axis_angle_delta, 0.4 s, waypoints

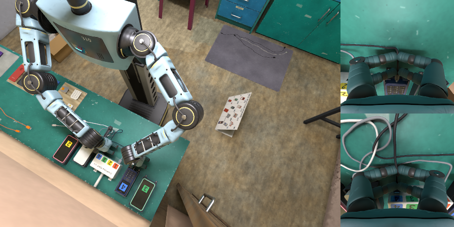R 421 111 817, 0 0 -100, 9 100 0, 0, tips 19 -5 110, 19 7 110, -19 6 106, -19 -6 107. L 424 293 816, 3 0 -100, 3 100 0, 0, tips 19 6 109, 19 -7 108, -19 -8 108, -19 9 109. Base. Camera 424 477 1774, -30 -13 -95, -38 93 -1

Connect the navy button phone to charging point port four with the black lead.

right position: 1.6 -0.2 0.0; rotation: -0.49 0.81 0.31 0.1; thumb: 0.0 0.9 -0.7; index: 0.0 -1.3 -1.0; middle: 0.0 -0.6 -0.4; ring: 0.0 0.7 -0.5
left position: 1.9 -0.2 -0.1; rotation: -0.03 0.97 -0.25 0.1; thumb: 0.0 -1.1 -0.9; index: 0.0 1.6 -1.4; middle: 0.0 1.6 -1.3; ring: 0.0 -1.6 -1.4
base: 0.0 0.0 0.0
